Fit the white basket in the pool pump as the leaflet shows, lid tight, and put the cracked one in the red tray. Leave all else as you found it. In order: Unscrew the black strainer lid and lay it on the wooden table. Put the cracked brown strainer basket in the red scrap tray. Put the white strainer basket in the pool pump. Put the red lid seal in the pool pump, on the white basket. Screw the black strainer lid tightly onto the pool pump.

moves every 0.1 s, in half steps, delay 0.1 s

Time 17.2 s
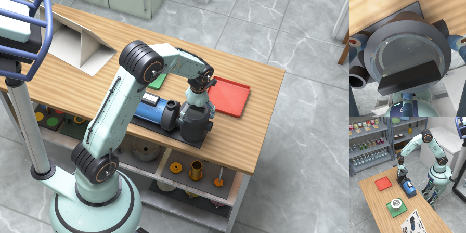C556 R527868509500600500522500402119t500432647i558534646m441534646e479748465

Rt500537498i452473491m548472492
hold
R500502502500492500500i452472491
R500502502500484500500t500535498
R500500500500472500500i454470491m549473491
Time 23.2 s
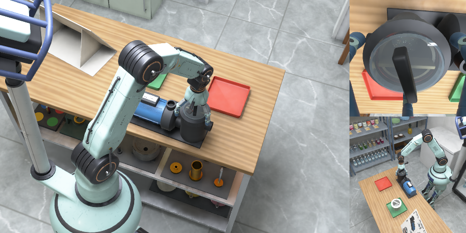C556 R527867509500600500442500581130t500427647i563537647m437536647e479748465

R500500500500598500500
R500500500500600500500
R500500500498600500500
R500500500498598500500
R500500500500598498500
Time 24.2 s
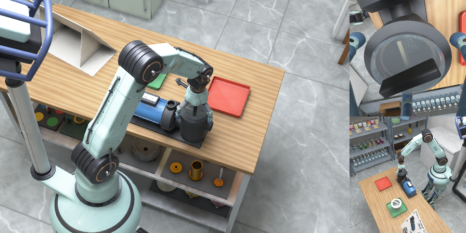C556 R527867510500600500596500528130t500427647i563537647m437536647e479748465

R500500500500600500500
R500500500500598500500
R500500500498598500500
R500500500499598498500
R500500500500598498500
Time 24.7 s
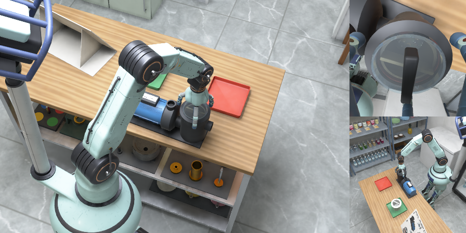C556 R527867509500600500579500439130t500427647i563537647m437536647e479748465

R500500500500582500500
R500500500500560500500
R500500500500534500500
hold
R500500500500502500500
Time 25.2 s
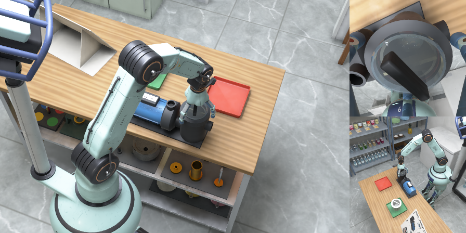C556 R527867510500600500523500403130t500427647i563537647m437536647e479748465

hold
Rt500503500i498499500m503498500
Rt500511500i491494500m510494500
Rt500511500i491494500m510494500
Rt500509500i499499500m510495500
Rt500506501i487493502m513493502
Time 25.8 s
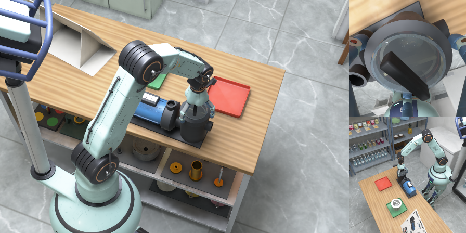C556 R527867510500600500523500403119t500433647i560534646m441533646e479748465

Rt500520501i468482500m531482499
Rt500535498i450471492m547472492
R500500500500482500500t500536498i450472491m549472491
R500500500500456500500
R500500502500430500500
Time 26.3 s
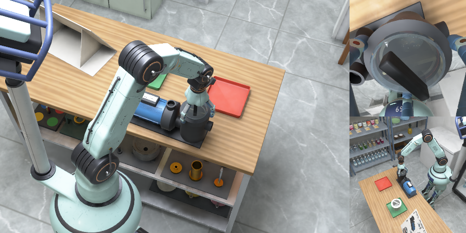C556 R527867509500600501532500405116t500434647i558534647m443532647e479748465

R500500502500406500500m549474491
R500500500500396500500
R500500502500392500500
R500500502500394500500
R500500502500394500500i452471492
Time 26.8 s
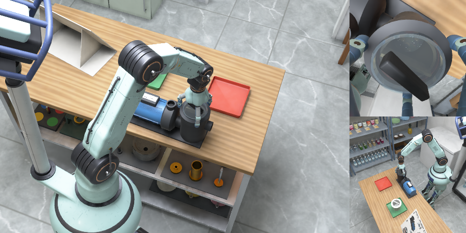C556 R527867509500600500598500478116t500434647i558534647m443532647e479748465

R500500502502392500500
R500500502501390502500
R500500502500394502500
R500500502500394500500
R500500500501394502500
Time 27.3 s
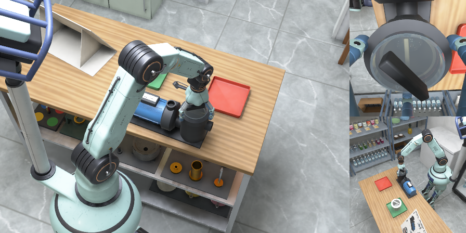C556 R527867509501600500569500572116t500434647i558533647m443532647e479748465

R500500500501394502500
R498500501501392502500
R498498500500394502500
R500498500500392502500
R500500500500392502500
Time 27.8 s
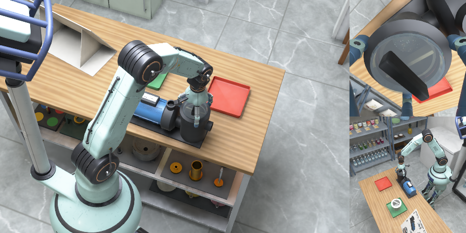C556 R527867510501600500476500597116t500434647i558533647m443532647e478747465

R500500500500392502500
R500498500499392504500
R500498500499392504500
R500500500500392502500
R500500500500394502500
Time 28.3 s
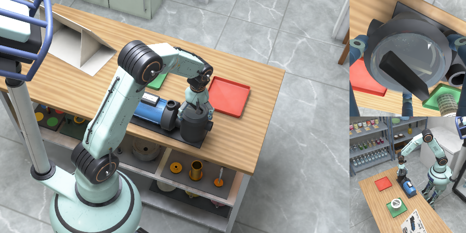C556 R527867510501600501408500539116t500434647i558533647m443532647e478747465

R500498500500394502500
R500498500500414502500
R500500500498436501500
R500498500498458501500
R500494500500476500500
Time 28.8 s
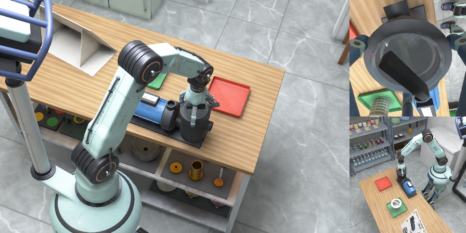C556 R527866510500600500408500461116t500434647i558533647m443532647e479747465

R500494500500486500500
hold
hold
R500476500500506500500
R502450500500512500500
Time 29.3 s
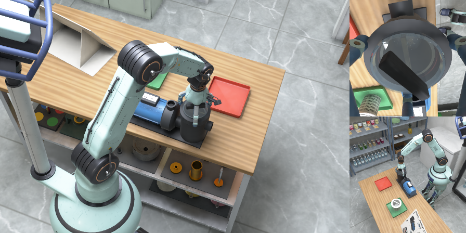C556 R527865509500600500412500453116t500434647i558533647m443532647e478747465

R507428498500518500500
R514420495500524500500
R531442489500524500500
R552470482500524500500
R574502475500524500500
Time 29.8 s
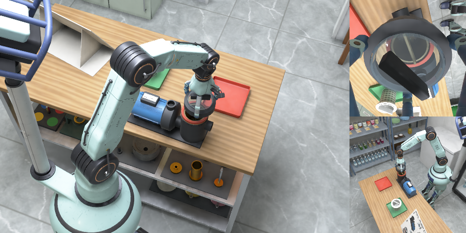C556 R532848508500600500404500471116t500434647i558533647m443532647e474743459

R590526469500524500500
R595538466500524500500
R595538466498526500500
R588536468499524498500
R579540470500522498500
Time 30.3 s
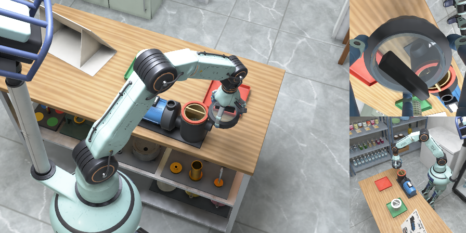C556 R559857498499600500400499497116t500434647i558533647m443532647e493754460

R563560476500524498500
R547582483500526498500
R529596491499526498500
R516604494499526498500
R509606496500526498500
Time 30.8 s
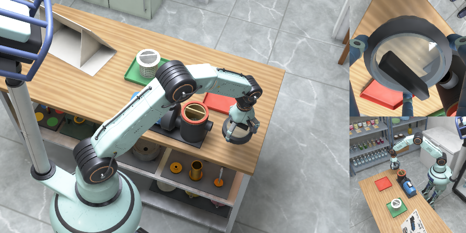C556 R570877494499600500402499519116t500434647i558533647m444532647e504765462

R504602499500524498500
R500590500500520498500
R498568500500516498500
R498544500
R498528500500502500500
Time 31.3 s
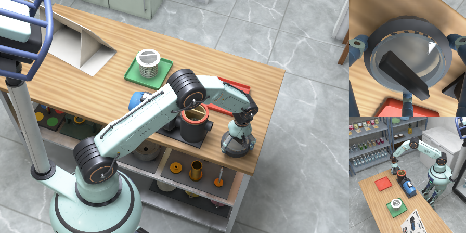C556 R571901493500600500407500537116t500434647i558533647m444532647e513779466

R500512500
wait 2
Rt500527500i463479496m537479496
R500502500t500509501i487493501m513493501
Rt500499500i501501500m499501500
Rt500497500i503502500m497502500
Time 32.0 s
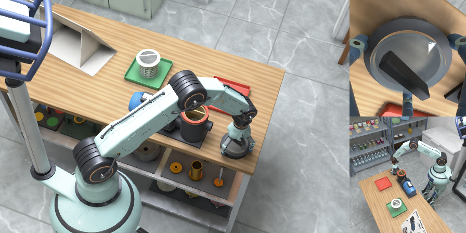C556 R571903493501600500407500537118t500433647i559533647m443533647e514781466

R500502500t500495500i504502501m496502501
Rt500490499i508505500m492505500
Rt500493500i506504500
Ri501502500m496502500
Rt500501500i498500500
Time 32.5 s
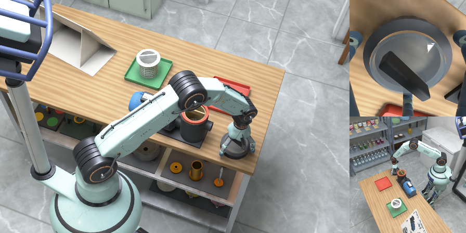C556 R571903493500600500407500537137t500423647i566538647m434538647e514782466

Rt500501500
R500496500
R500480500
R500458500
R500438500
R500428500
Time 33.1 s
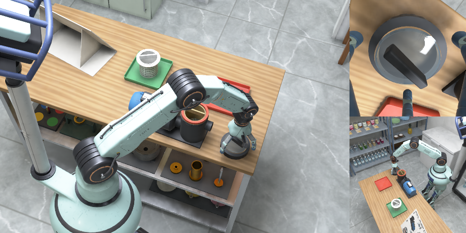C556 R572897493500600500407500537136t500424647i565538647m434538647e513779465

R500438500
R500456500
R502476500
hold
hold
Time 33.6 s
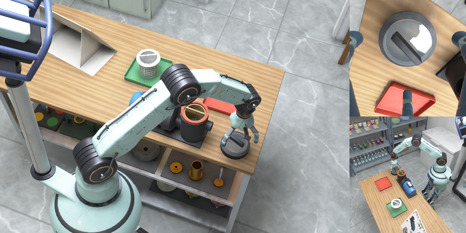C556 R572884493500600500407500537136t500424647i565538647m434538647e508771463

hold
R498476501500516500500t500511500i491495500m510495500
R498448501500534500500
R493420502500554500500t500510499i492495499m509495499
R486408505500566500500t500506499i492495499m509495499
R470410513498574500500t500504500i491495500m509495500
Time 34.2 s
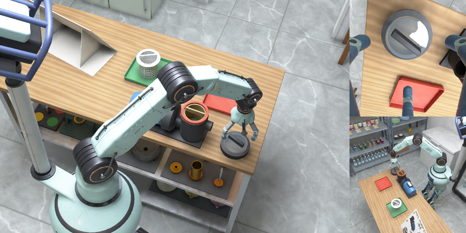C556 R570871494500600500423500564113t500435646i556532647m444532647e502762461

R452426519498574501500t500505500i490494500m510494500
R432454526500570502500t500506500i490494500m511494500
R416476533500566500500t500508500i490494500m510494500
R405486536498566500500t500509500i490494500m510494500
R400486537500568502500t500509500i490494500m510494500
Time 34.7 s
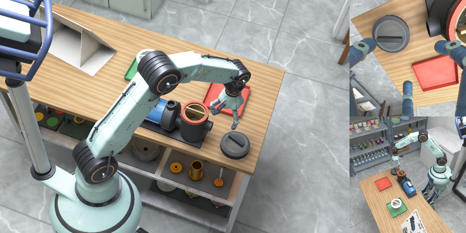C556 R555857500501600500473500596088t500443646i543525647m458524647e490752460

R400486537500566502500t500508500i490494500m510494500
R411488534500560502500t500511500i489494500m511494500
R429490528500550502500t500512500i489494500m511494500
R450494521500536502500t500512500i495497500m505497500
R473498510500518502500t500512500i495497500m505497500
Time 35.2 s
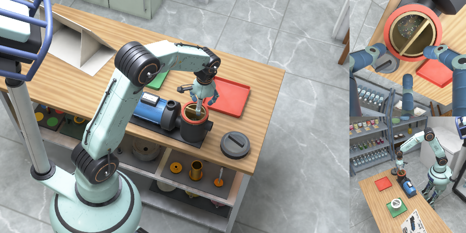C556 R531854509501600500531500595054t500459646i528516647m473516647e476744461

Rt500512500
R500500500502500500500t500507498i488493496m512493496
Rt500503500i498499500m501499500
Rt500508497i489493495m511494495
R500504500t500501501i504502501m496503501
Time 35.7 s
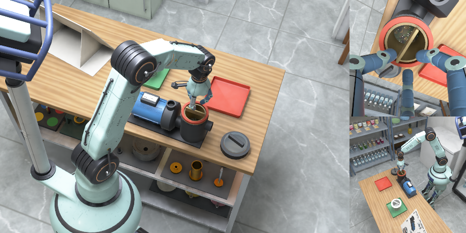C556 R527854510500600500538500592030t500473645i518511645m482510645e474743461

R500518502m496502501
R499534504m493504503
R499544504
R500546502
R500540500
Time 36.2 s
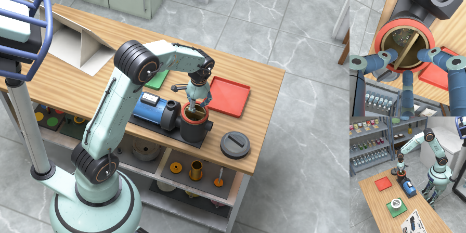C556 R527860511500600500538500592035t500474646i522512646m478513646e477746463

R499534498
R499520498
hold
R500500500
hold
Rt500505500i497498501m505497500
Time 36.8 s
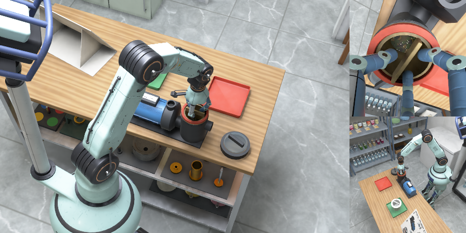C556 R527867511500600500538500592036t500474646i522513646m478513647e479748466

hold
Ri496498500
Rt500505500i495497500m505497500
Ri495497500m505497500
Rt500504500i495498500m505497500
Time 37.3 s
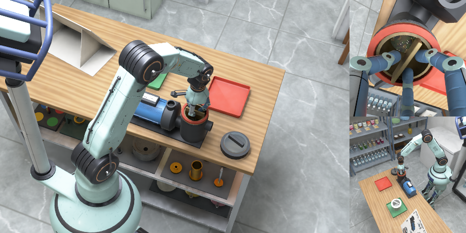C556 R527867511500600500538500592021t500482646i517509647m484509647e479748466

Rt500505500i495497500m505497500
Ri495497500m505497500
Rt500505500i495497500m505497500
Rt500499500i495497500m505497500
Rt500499500i495497500m501499500
